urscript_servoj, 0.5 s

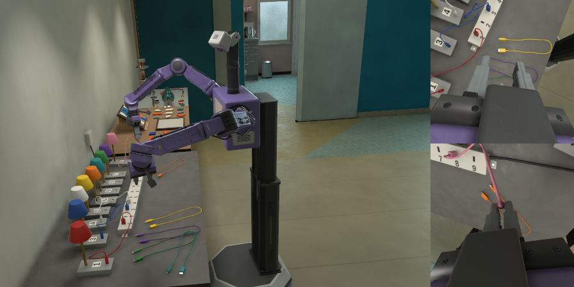R joints 135 19 3 82 20 -69 -7, 558 -284 1027, -6 30 -95, 24 -92 -30, 10. L joints 133 61 27 60 12 -108 -64, 528 469 1117, 6 -63 -77, -99 -16 5, 40. Torso joints 815. Base. Camera 470 1820 1757, -16 -92 -36, -98 19 -4
servoj([2.3526, 0.3309, 0.0551, 1.4321, 0.3455, -1.2005, -0.1190]) # right
rq_move(227) # right
servoj([2.3275, 1.0628, 0.4725, 1.0465, 0.2114, -1.8774, -1.1128]) # left
rq_move(147) # left
set_torso([0.815])
set_base([0.000, 0.000, 0.0000])

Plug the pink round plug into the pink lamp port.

servoj([2.2478, 0.5810, 0.1159, 1.2991, 0.1906, -0.9484, -0.6544]) # right
rq_move(255) # right
